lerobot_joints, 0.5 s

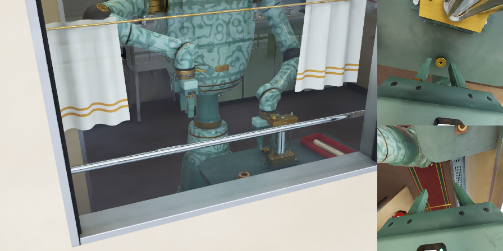R joints 89 53 -121 131 89 -79 20, 289 -217 243, 0 1 -100, 100 -6 0, 64. L joints 21 23 -66 90 58 -95 83, 296 111 33, -1 0 -100, -7 -100 0, 44. Torso joints 554. Base. Camera 1544 -742 778, -84 36 -40, 40 91 -4
{"right_j1.pos": 89.0, "right_j2.pos": 52.6, "right_j3.pos": -120.7, "right_j4.pos": 131.3, "right_j5.pos": 89.2, "right_j6.pos": -79.2, "right_j7.pos": 19.9, "right_grip.pos": 58, "left_j1.pos": 21.3, "left_j2.pos": 23.3, "left_j3.pos": -65.6, "left_j4.pos": 90.3, "left_j5.pos": 57.6, "left_j6.pos": -94.9, "left_j7.pos": 83.3, "left_grip.pos": 40, "t1.pos": 553.6, "forward.pos": 0.0, "left.pos": 0.0, "turn_left.pos": 0.0}

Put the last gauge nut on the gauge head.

{"right_j1.pos": 89.0, "right_j2.pos": 52.6, "right_j3.pos": -120.7, "right_j4.pos": 131.3, "right_j5.pos": 89.2, "right_j6.pos": -79.2, "right_j7.pos": 19.9, "right_grip.pos": 58, "left_j1.pos": 21.0, "left_j2.pos": 22.6, "left_j3.pos": -65.9, "left_j4.pos": 87.8, "left_j5.pos": 56.0, "left_j6.pos": -92.2, "left_j7.pos": 81.6, "left_grip.pos": 40, "t1.pos": 553.6, "forward.pos": 0.0, "left.pos": 0.1, "turn_left.pos": 0.0}
